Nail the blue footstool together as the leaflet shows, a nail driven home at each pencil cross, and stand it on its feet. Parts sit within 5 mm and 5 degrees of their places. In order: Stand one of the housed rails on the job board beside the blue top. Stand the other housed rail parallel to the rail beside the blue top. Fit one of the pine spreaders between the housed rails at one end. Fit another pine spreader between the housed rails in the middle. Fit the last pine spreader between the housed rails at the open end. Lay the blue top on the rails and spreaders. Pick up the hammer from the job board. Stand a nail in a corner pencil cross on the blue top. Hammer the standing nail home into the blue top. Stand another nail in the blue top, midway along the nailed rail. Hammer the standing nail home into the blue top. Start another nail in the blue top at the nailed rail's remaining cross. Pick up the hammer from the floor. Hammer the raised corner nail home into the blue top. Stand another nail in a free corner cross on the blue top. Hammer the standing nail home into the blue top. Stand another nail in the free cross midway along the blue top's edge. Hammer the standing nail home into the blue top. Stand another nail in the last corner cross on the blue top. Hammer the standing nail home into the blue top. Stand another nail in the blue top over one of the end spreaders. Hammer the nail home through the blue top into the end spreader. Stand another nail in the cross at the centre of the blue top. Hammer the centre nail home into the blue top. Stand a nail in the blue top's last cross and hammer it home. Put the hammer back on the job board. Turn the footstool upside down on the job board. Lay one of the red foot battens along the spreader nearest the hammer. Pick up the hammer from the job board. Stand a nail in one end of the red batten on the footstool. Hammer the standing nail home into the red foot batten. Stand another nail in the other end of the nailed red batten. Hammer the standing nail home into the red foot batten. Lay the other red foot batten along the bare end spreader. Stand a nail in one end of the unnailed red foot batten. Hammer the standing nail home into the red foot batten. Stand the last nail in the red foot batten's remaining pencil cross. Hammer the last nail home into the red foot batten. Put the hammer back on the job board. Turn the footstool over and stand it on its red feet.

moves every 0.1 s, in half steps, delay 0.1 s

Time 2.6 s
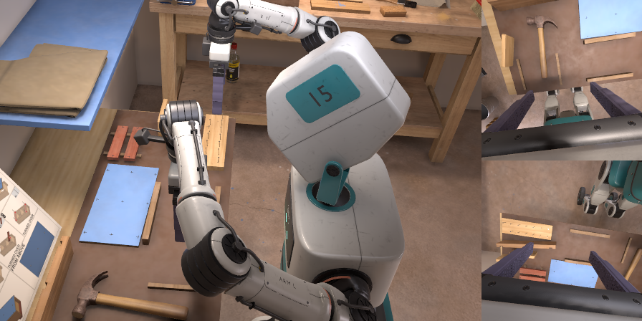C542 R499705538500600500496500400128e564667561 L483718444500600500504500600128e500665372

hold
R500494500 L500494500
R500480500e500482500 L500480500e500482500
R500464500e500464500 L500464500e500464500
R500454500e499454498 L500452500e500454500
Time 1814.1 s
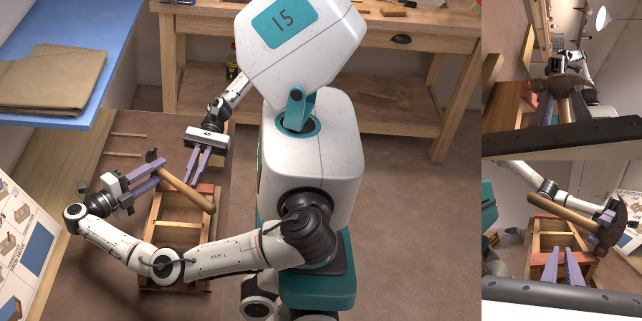C542 R481757507472530409404500529014e547701614 L465738510572490569487401500032e478738422

L509512489485500526500
L505558496476498516500e495494472
L498522501
hold
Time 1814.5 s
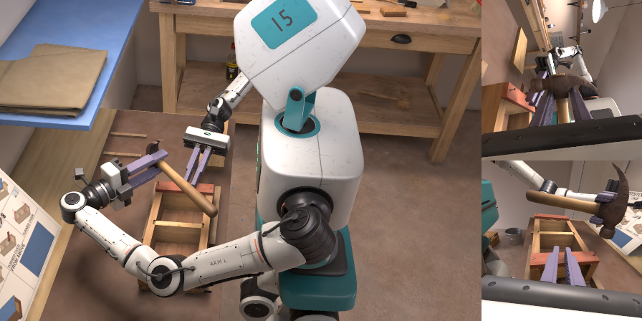C542 R480757507472530409404500529014e547701614 L466734507573500568500400500032e477736417

hold
hold
hold
hold
Le495490491
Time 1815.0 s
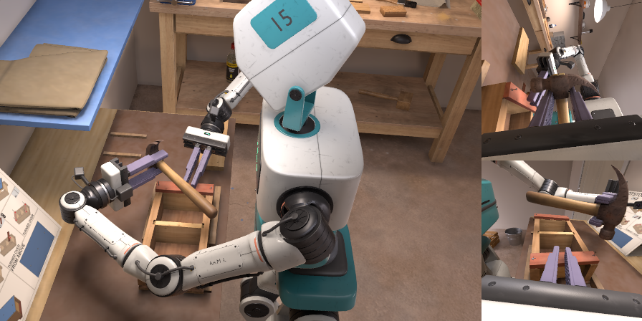C542 R480757508472530409404500530014e547701614 L466734508573500568500400500032e477736417

L498500501e489480485
Le492484488
hold
hold
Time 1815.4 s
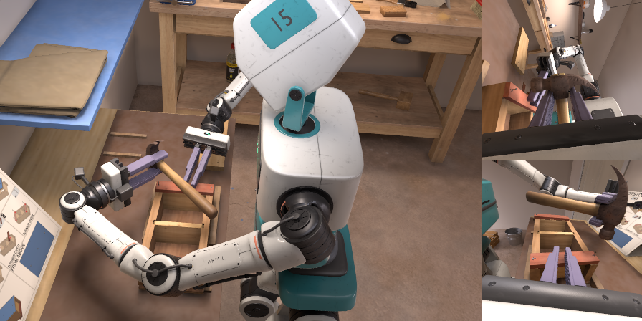C542 R480757507472530409404500530014e547701614 L466734508573500568500400500032e475733415

L487456500520502483500
L479420498536502470500e511518547
L485440500528502476500e511518536
L497504505503500491500
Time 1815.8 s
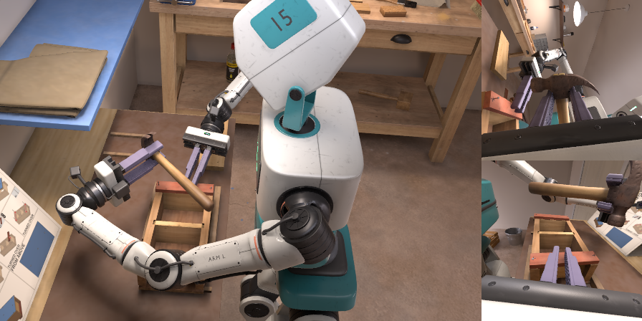C542 R480757508472530409404500529014e547701614 L463723507572478566486402483032e477736421

L511642522453500504500
L518732530424500512500
L502548506485500500500e500500500
L485364480542500495500e495492485
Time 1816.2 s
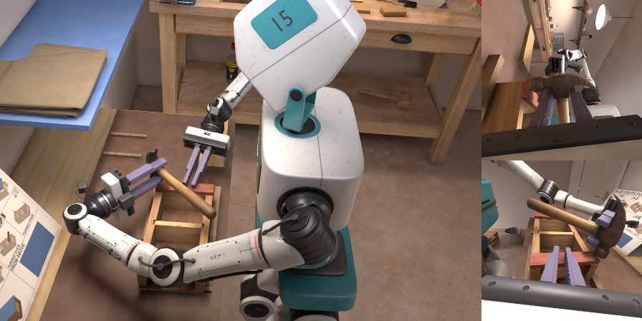C542 R481757507472530409404500530014e547701614 L465743510572496569489401505032e477737422

L480340477551500490500
L495444491515502500500
L510634520456500506500
L516728531424500512500e505506509
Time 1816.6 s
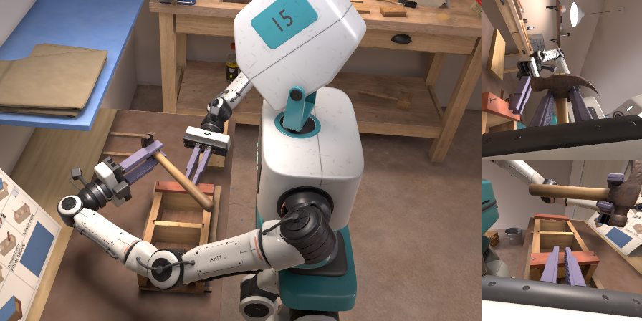C542 R481757507472530409404500530014e547701614 L464736510572490568488401497032e477737422

L502548506485500500500e501500497
L486364477544500494500e496496487
L480340477553500489500
L493444490515502500500
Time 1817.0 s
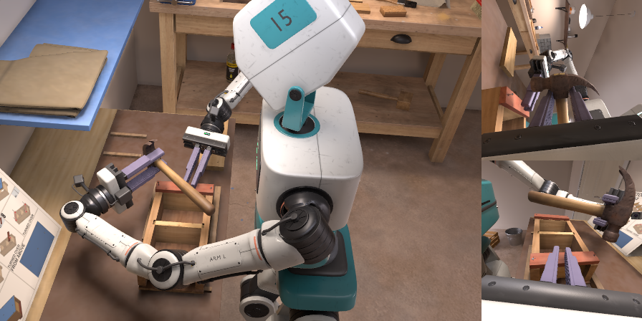C542 R480757508472530409404500529014e547701614 L463725508572478566485402483032e477736422

L510632520454500506500
L519728532424500512500e505506509
L502548506487500500500e504502499
L485362478546500492500e499498490
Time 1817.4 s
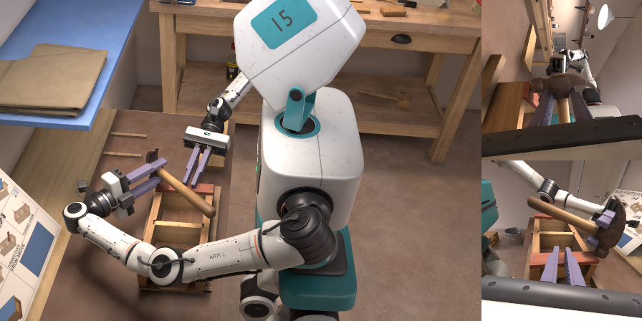C542 R481757507472530409404500530014e547701614 L465744510573497569490401506032e477736422

L480338477555500489500e498498494
L494444489516502499500
L512634519456500506500
L517728532423500510500
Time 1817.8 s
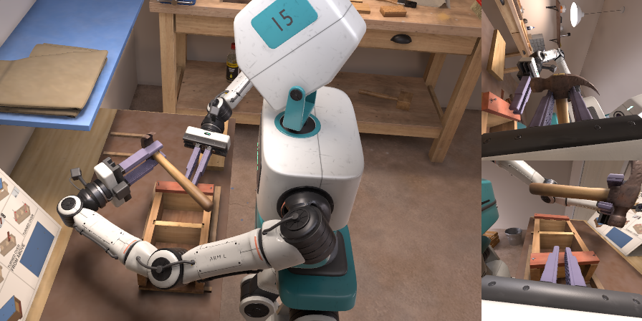C542 R481757507472530409404500530014e547701614 L464736509573490568488401497032e477736422

L500548506485500500500e500500500
L486360477546500492500e495496485
L482336476555500489500
L494444489516500499500
